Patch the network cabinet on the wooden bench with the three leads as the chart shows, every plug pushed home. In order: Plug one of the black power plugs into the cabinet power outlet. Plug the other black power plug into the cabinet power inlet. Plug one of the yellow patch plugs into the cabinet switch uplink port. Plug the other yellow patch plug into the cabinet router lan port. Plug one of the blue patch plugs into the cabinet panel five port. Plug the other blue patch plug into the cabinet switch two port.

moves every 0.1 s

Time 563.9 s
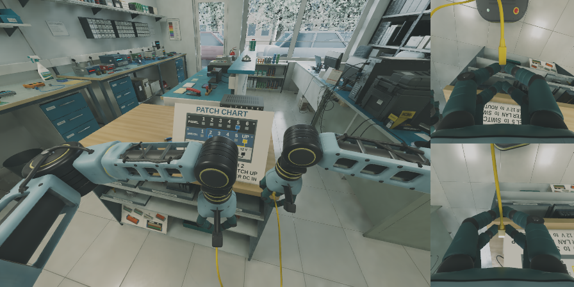C537 R541598313502599510402500520000t519496629i519505630m481510630r481487631e608544272 L498595296500600505400500502001t519509630i519492630m481495630r481505630e423553300

B498489509
B498488509
B498488509
B498488509
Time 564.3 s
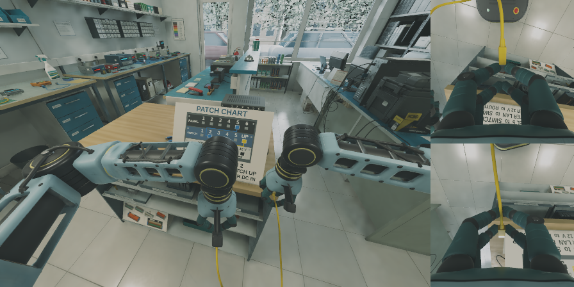C537 R541598313502599510402500520000t519496629i519505630m481510630r481487631e608544272 L498595296500600505400500502001t519509630i519492630m481495630r481505630e423553300

B498488510
B498487510
B498486510
B498486510
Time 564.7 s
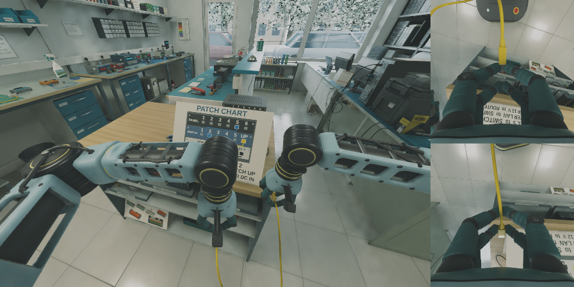C537 R541598313502599510402500520000t519496629i519505630m481510630r481487631e608544272 L498595296500600505400500502001t519509630i519492630m481495630r481505630e423553300

B498486511
B497486511
B497485512
B497485512
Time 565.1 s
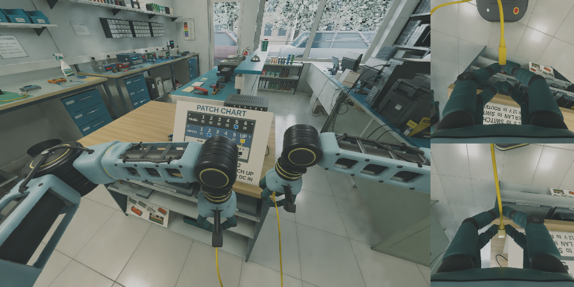C537 R541598313502599510402500520000t519496629i519505630m481510630r481487631e608544272 L498595295500600505400500502001t519509630i519492630m481495630r481505630e423553299

B498484512
B498484512
B497484512
B497484513
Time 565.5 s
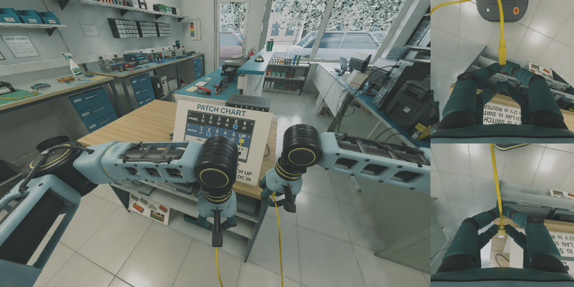C537 R541598313502599510402500520000t519496629i519505630m481510630r481487631e608544272 L498596295500600505400500502001t519509630i519492630m481495630r481505630e423553299

B497483513
B497483513
B497483513
B498483513
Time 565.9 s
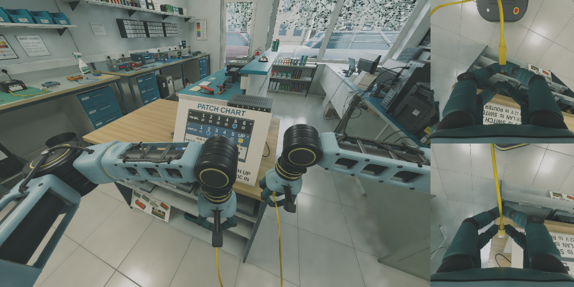C537 R541598313502599510402500520000t519496629i519505630m481510630r481487631e608544272 L498595296500600505400500502001t519509630i519492630m481495630r481505630e423553300

B497482513
B497482514
B497482514
B497482514
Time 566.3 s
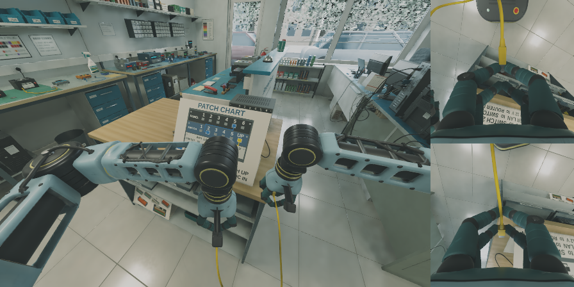C537 R541598313502599510402500520000t519496629i519505630m481510630r481487631e608544272 L498595296500600505400500502001t519509630i519492630m481495630r481505630e423553300

B497482514
B497482514
B497482514
B497482514
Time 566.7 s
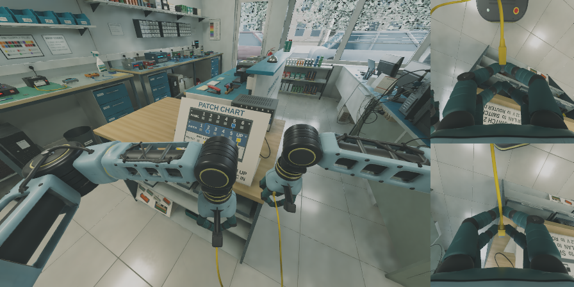C537 R541598313502599510402500520000t519496629i519505630m481510630r481487631e608544272 L498595296500600505400500502001t519509630i519492630m481495630r481505630e423553300

B497482514
B497482514
B497482514
B497481514
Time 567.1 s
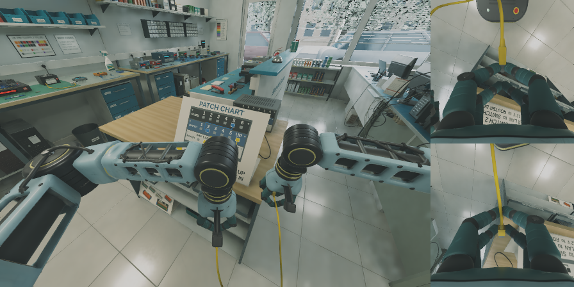C537 R541598313502599510402500520000t519496629i519505630m481510630r481487631e608544272 L498595296500600505400500502001t519509630i519492630m481495630r481505630e423553300

B497481514
B497482514
B497482514
B497482514
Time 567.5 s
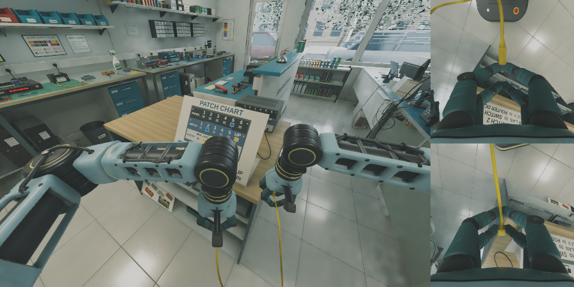C537 R541598313502599510402500520000t519496629i519505630m481510630r481487631e608544272 L498595296500600505400500502001t519509630i519492630m481495630r481505630e423553300

B497482514
B497482514
B497482514
B497482513
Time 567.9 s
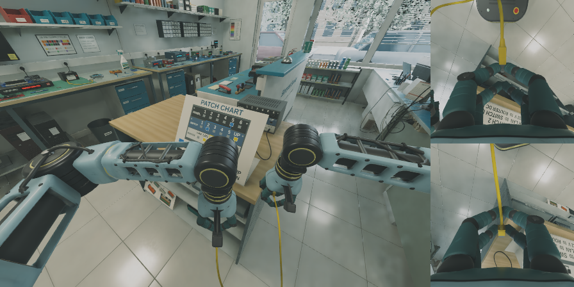C537 R541598313502599510402500520000t519496629i519505630m481510630r481487631e608544272 L498595296500600505400500502001t519509630i519492630m481495630r481505630e423553300

B497483513
B497483513
B497483513
B497483513
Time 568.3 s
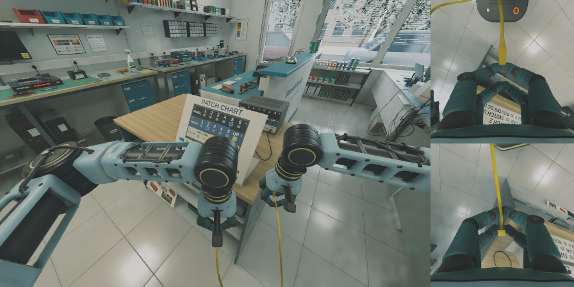C537 R541598313502599510402500520000t519496629i519505630m481510630r481487631e608544272 L498595296500600505400500502001t519509630i519492630m481495630r481505630e423553300

B497483513
B497484513
B497484513
B498484512
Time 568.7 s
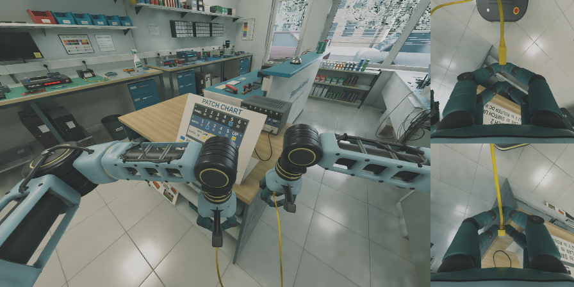C537 R541598313502599510402500520000t519496629i519505630m481510630r481487631e608544272 L498595296500600505400500502001t519509630i519492630m481495630r481505630e423553300

B498484512
B497485511
B497485511
B498486511
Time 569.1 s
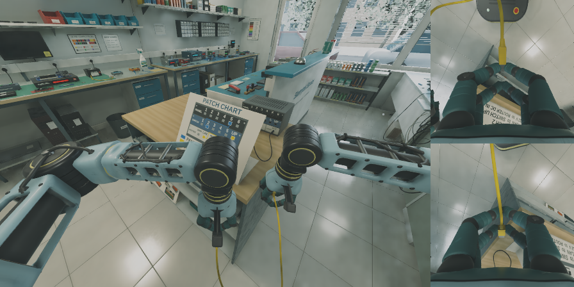C537 R541598313502599510402500520000t519496629i519505630m481510630r481487631e608544272 L498595295500600505400500502001t519509630i519492630m481495630r481505630e423553299

B498486511
B498486511
B498486511
B498487510
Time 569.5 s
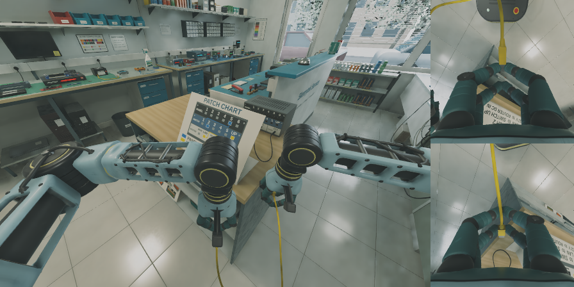C537 R541598313502599510402500520000t519496629i519505630m481510630r481487631e608544272 L498595296500600505400500502001t519509630i519492630m481495630r481505630e423553300

B497488509
B497488509
B498488509
B498489509
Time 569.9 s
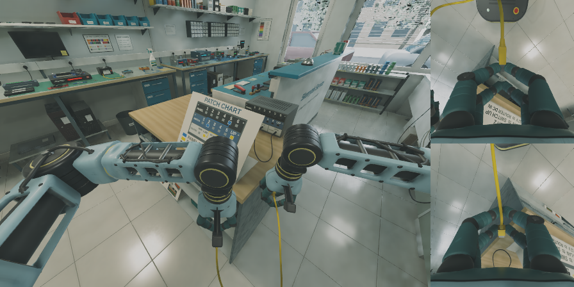C537 R541598313502599510402500520000t519496629i519505630m481510630r481487631e608544272 L498595296500600505400500502001t519509630i519492630m481495630r481505630e423553300

B498490508
B498490508
B499490508
B499490508
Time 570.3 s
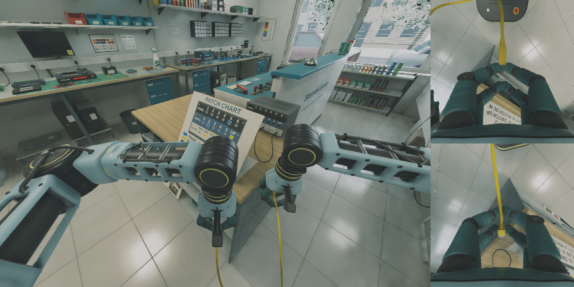C537 R541598313502599510402500520000t519496629i519505630m481510630r481487631e608544272 L498595296500600505400500502001t519509630i519492630m481495630r481505630e423553300

B499491507
B498492506
B498492506
B499492506
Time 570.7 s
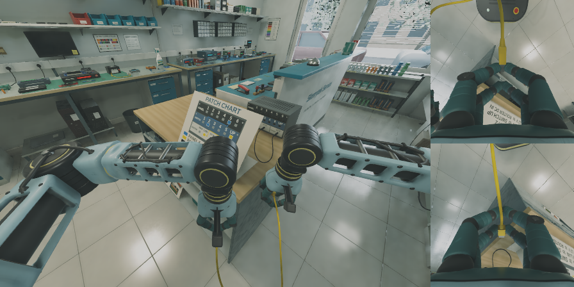C537 R541598313502599510402500520000t519496629i519505630m481510630r481487631e608544272 L498595295500600505400500502001t519509630i519492630m481495630r481505630e423553299

B499493505
B499494504
B499495504
B499495504
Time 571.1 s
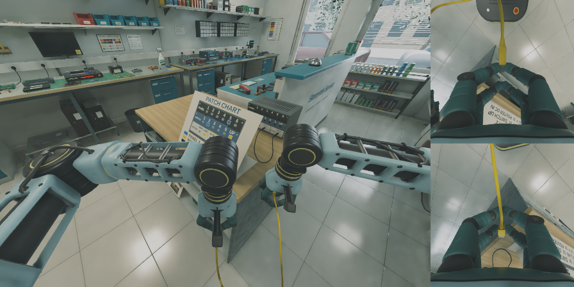C537 R541598313502599510402500520000t519496629i519505630m481510630r481487631e608544272 L498595296500600505400500502001t519509630i519492630m481495630r481505630e423553300

B499495504
B499496503
B499497503
B500497502
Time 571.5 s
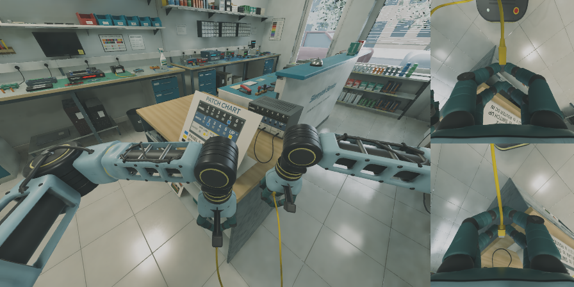C537 R541598313502599510402500520000t519496629i519505630m481510630r481487631e608544272 L497595296500600505400500502001t519509630i519492630m481495630r481505630e422553300

B500497502
hold
hold
hold
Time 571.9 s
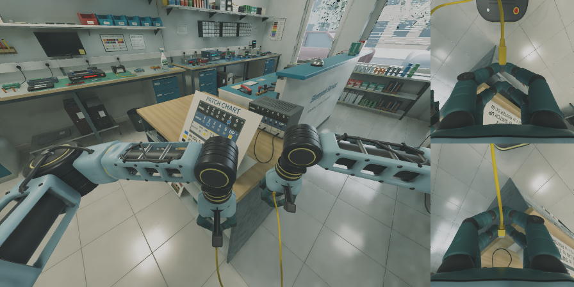C537 R541598313502599510402500520000t519496629i519505630m481510630r481487631e608544272 L497595296500600505400500502001t519509630i519492630m481495630r481505630e422553300

B500499501
hold
B500497502
B501496503
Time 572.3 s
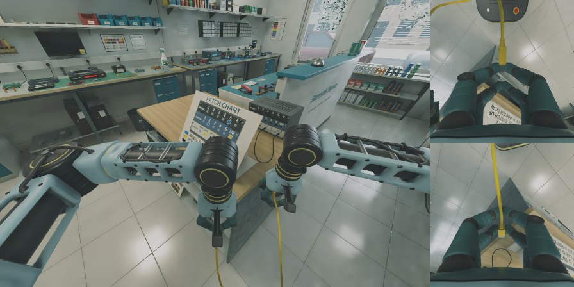C537 R541598313502599510402500520000t519496629i519505630m481510630r481487631e608544272 L498595296500600505400500502001t519509630i519492630m481495630r481505630e423553300

B501495505
B501494505
B501492506
B502491506
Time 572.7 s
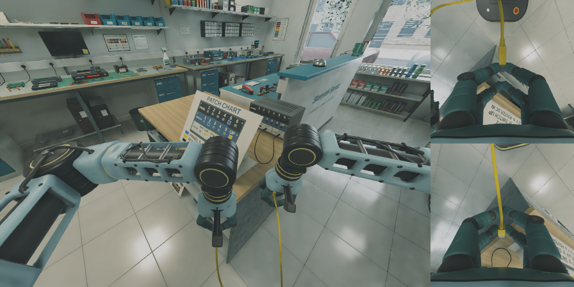C537 R541598313502599510402500520000t519496629i519505630m481510630r481487631e608544272 L498595296500600505400500502001t519509630i519492630m481495630r481505630e423553300

B502491507
B502491508
B502490508
B502489508
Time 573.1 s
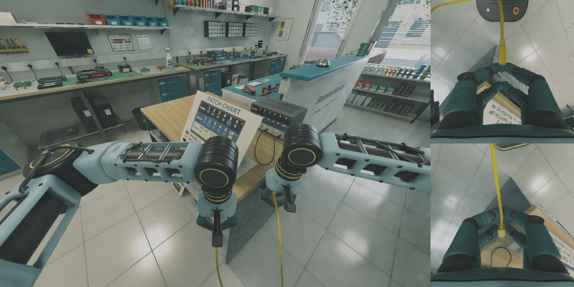C537 R541598313502599510402500520000t519496629i519505630m481510630r481487631e608544272 L498595296500600505400500502001t519509630i519492630m481495630r481505630e423553300

B502489508
B502489509
B502490508
B501490508
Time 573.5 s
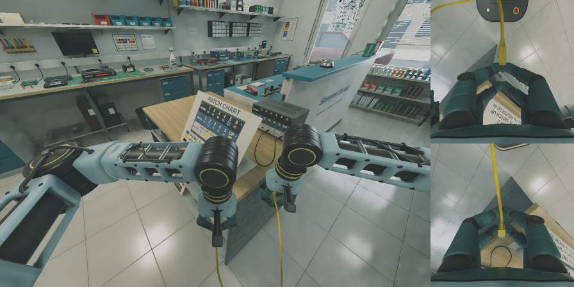C537 R541598313502599510402500520000t519496629i519505630m481510630r481487631e608544272 L498595296500600505400500502001t519509630i519492630m481495630r481505630e423553300

B501491508
B502491507
B502492506
B501493506
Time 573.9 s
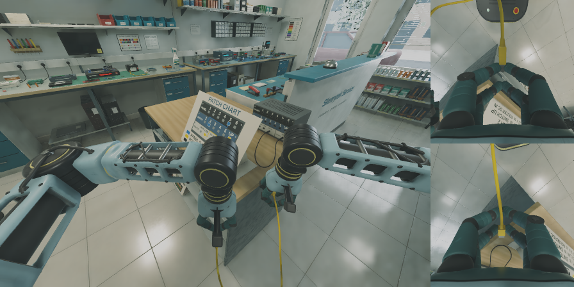C537 R541598313502599510402500520000t519496629i519505630m481510630r481487631e608544272 L498595296500600505400500502001t519509630i519492630m481495630r481505630e423553300

B501494505
B501495504
B501496503
hold
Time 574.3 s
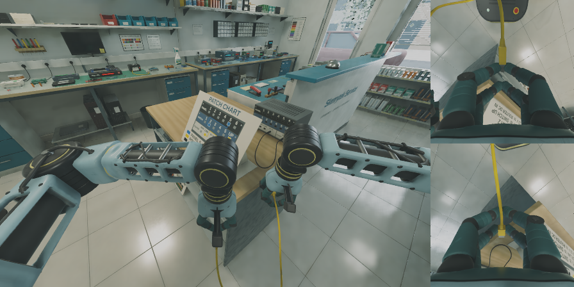C537 R541598313502599510402500520000t519496629i519505630m481510630r481487631e608544272 L498595296500600505400500502001t519509630i519492630m481495630r481505630e423553300

hold
B500499500
B500498501
B500496503
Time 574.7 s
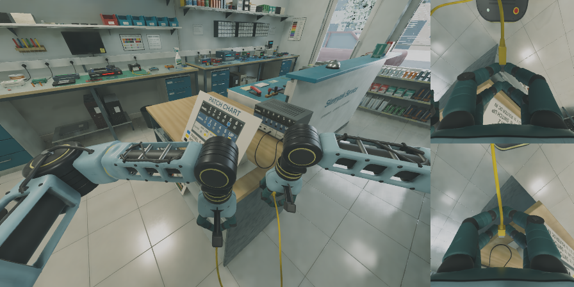C537 R541598313502599510402500520000t519496629i519505630m481510630r481487631e608544272 L498595296500600505400500502001t519509630i519492630m481495630r481505630e423553300

B501495504
B501494505
B501493505
B502492506
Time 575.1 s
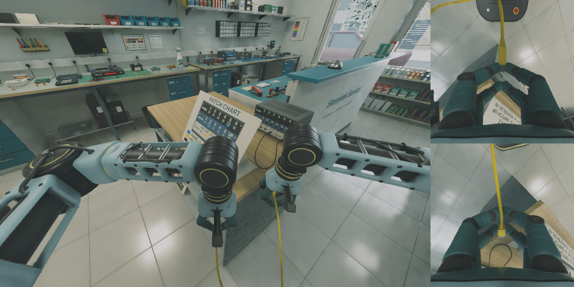C537 R541598313502599510402500520000t519496629i519505630m481510630r481487631e608544272 L498596296500600505400500502001t519509630i519492630m481495630r481505630e423553299

B502491507
B502491508
B502490508
B502489508
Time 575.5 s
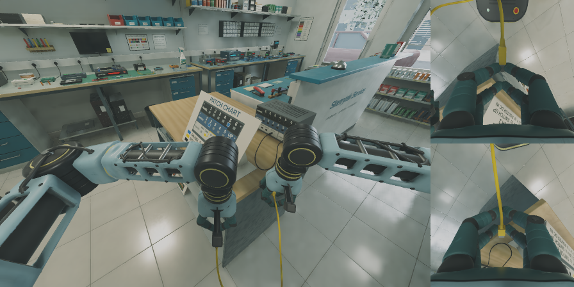C537 R541598313502599510402500520000t519496629i519505630m481510630r481487631e608544272 L498595296500600505400500502001t519509630i519492630m481495630r481505630e423553300

B502489509
B502490509
B502490508
B501490507
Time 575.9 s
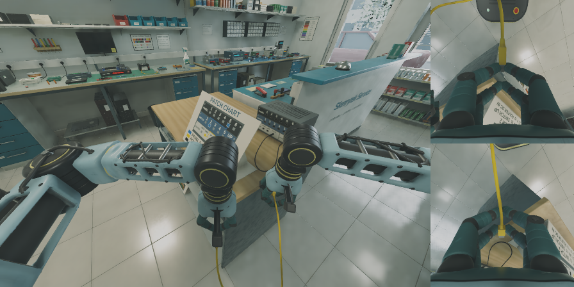C537 R541598313502599510402500520000t519496629i519505630m481510630r481487631e608544272 L498595296500600505400500502001t519509630i519492630m481495630r481505630e423553300

B501491507
B502492507
B502492506
B501493505
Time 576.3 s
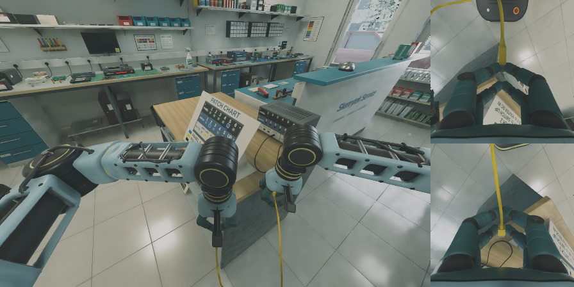C537 R541598313502599510402500520000t519496629i519505630m481510630r481487631e608544272 L498595296500600505400500502001t519509630i519492630m481495630r481505630e423553300

B501495504
B501496503
hold
hold
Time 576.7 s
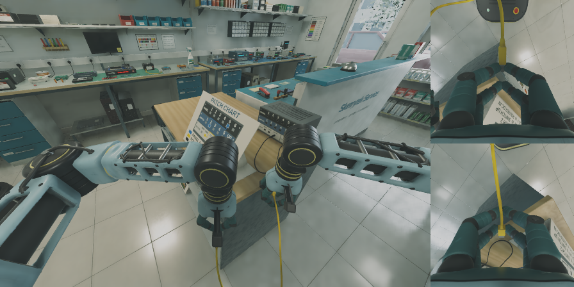C537 R541598313502599510402500520000t519496629i519505630m481510630r481487631e608544272 L498595295500600505400500502001t519509630i519492630m481495630r481505630e423553300

B500499501
hold
B500497503
B501495504
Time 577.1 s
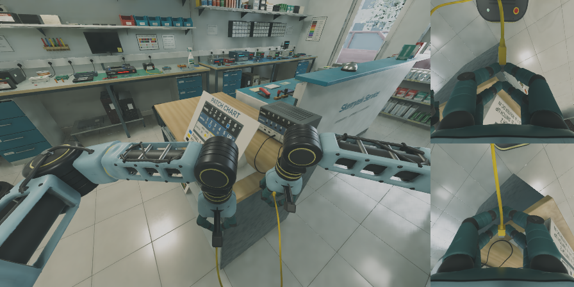C537 R541598313502599510402500520000t519496629i519505630m481510630r481487631e608544272 L498595296500600505400500502001t519509630i519492630m481495630r481505630e423553300

B501494505
B501493505
B501492506
B502491507
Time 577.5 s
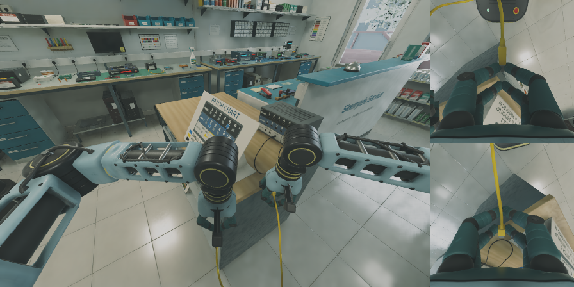C537 R541598313502599510402500520000t519496629i519505630m481510630r481487631e608544272 L498595296500600505400500502001t519509630i519492630m481495630r481505630e423553300

B502491507
B502490508
B502490508
B502489508
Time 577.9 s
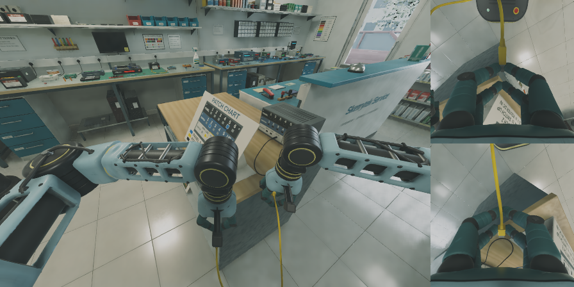C537 R541598313502599510402500520000t519496629i519505630m481510630r481487631e608544272 L498595296500600505400500502001t519509630i519492630m481495630r481505630e423553300

B502489508
B502489509
B502490508
B502490508
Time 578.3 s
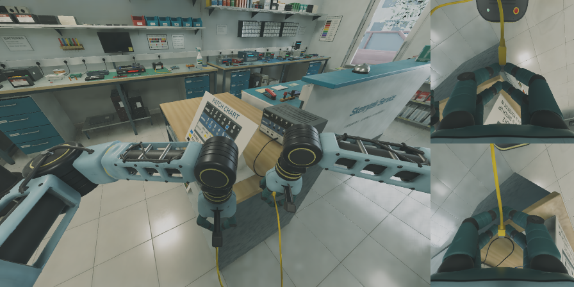C537 R541598313502599510402500520000t519496629i519505630m481510630r481487631e608544272 L498595296500600505400500502001t519509630i519492630m481495630r481505630e423553300

B502491507
B501492507
B501493506
B501494505
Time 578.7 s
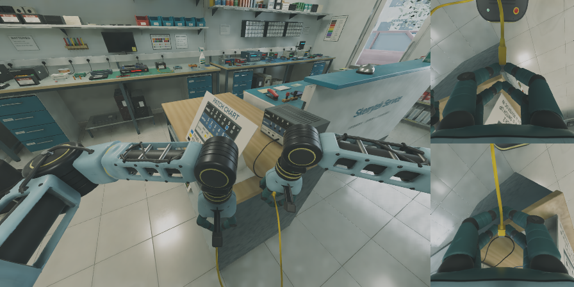C537 R541598313502599510402500520000t519496629i519505630m481510630r481487631e608544272 L498595295500600505400500502001t519509630i519492630m481495630r481505630e423553299

B501495504
B501496503
B501497502
hold
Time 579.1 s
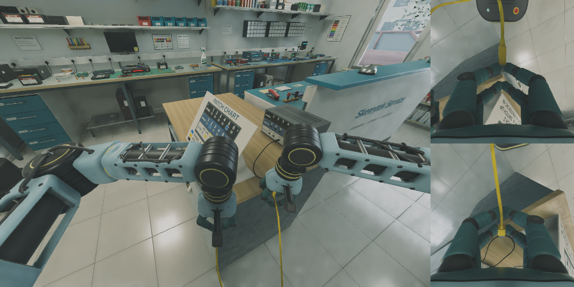C537 R541598313502599510402500520000t519496629i519505630m481510630r481487631e608544272 L498595296500600505400500502001t519509630i519492630m481495630r481505630e423553300

hold
B500498501
B500497503
B501496504
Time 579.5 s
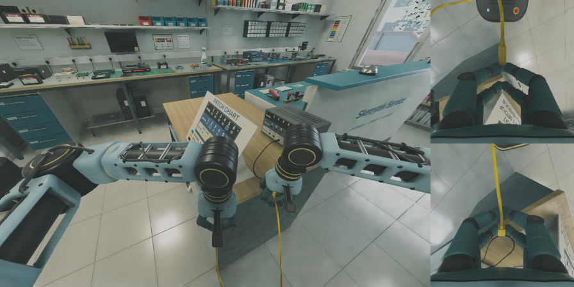C537 R541598313502599510402500520000t519496629i519505630m481510630r481487631e608544272 L498595296500600505400500502001t519509630i519492630m481495630r481505630e423553300

B501494504
B501493505
B501492506
B502491507
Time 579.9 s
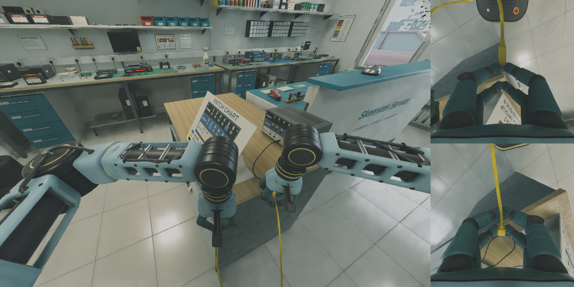C537 R541598313502599510402500520000t519496629i519505630m481510630r481487631e608544272 L498595296500600505400500502001t519509630i519492630m481495630r481505630e423553300

B502490508
B502490508
B502490508
B502490508
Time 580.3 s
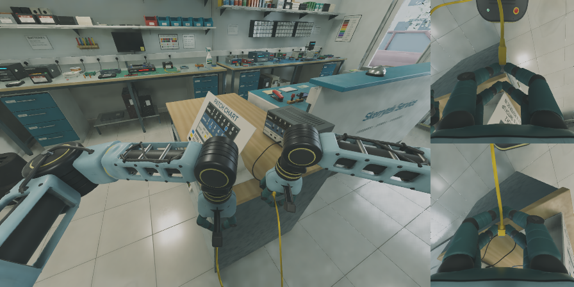C537 R541598313502599510402500520000t519496629i519505630m481510630r481487631e608544272 L498595296500600505400500502001t519509630i519492630m481495630r481505630e423553300

B502489508
B502489508
B502490508
B501491508
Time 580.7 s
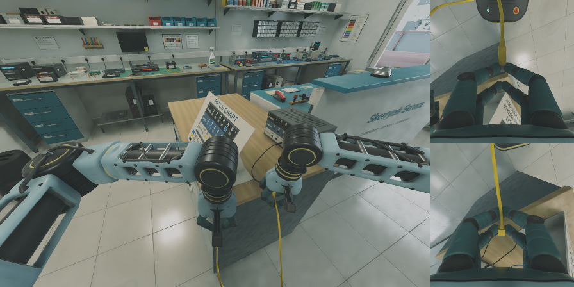C537 R541598313502599510402500520000t519496629i519505630m481510630r481487631e608544272 L497595296500600505400500502001t519509630i519492630m481495630r481505630e422553300

B501492507
B501492506
B501493505
B501495504
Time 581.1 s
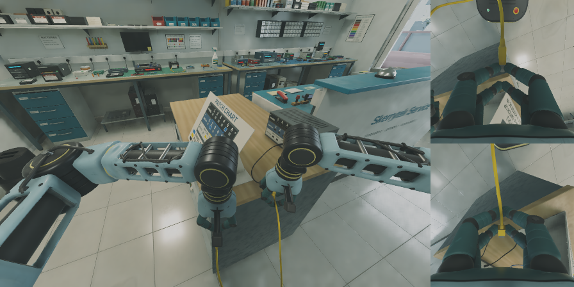C537 R541598313502599510402500520000t519496629i519505630m481510630r481487631e608544272 L498595296500600505400500502001t519509630i519492630m481495630r481505630e423553300

B501496503
B501497502
hold
B501497503
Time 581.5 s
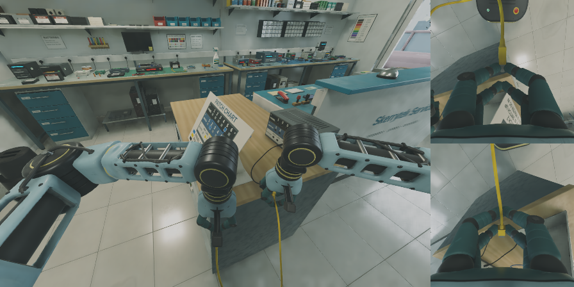C537 R541598313502599510402500520000t519496629i519505630m481510630r481487631e608544272 L498595295500600505400500502001t519509630i519492630m481495630r481505630e423553299

B501492507
B502490508
hold
hold
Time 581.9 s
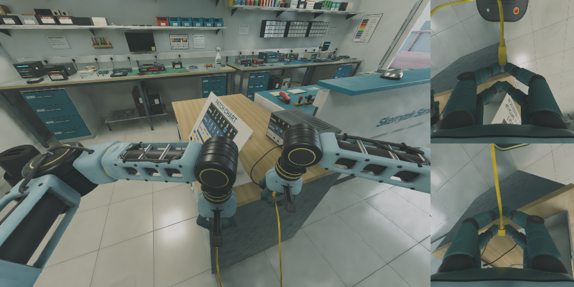C537 R541598313502599510402500520000t519496629i519505630m481510630r481487631e607544272 L497595296500600505400499502001t519509630i519492630m481495630r481505630e422553300

hold
hold
hold
hold
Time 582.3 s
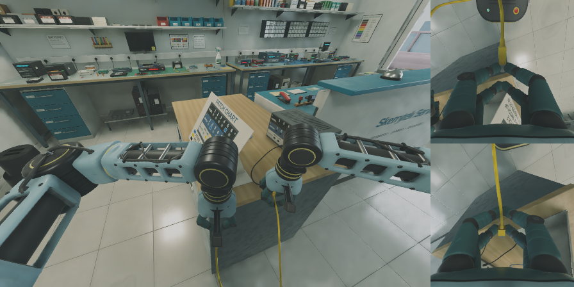C537 R541598313502599510402500520000t519496629i519505630m481510630r481487631e608544272 L498595296500600505400500502001t519509630i519492630m481495630r481505630e423553300

hold
hold
hold
hold
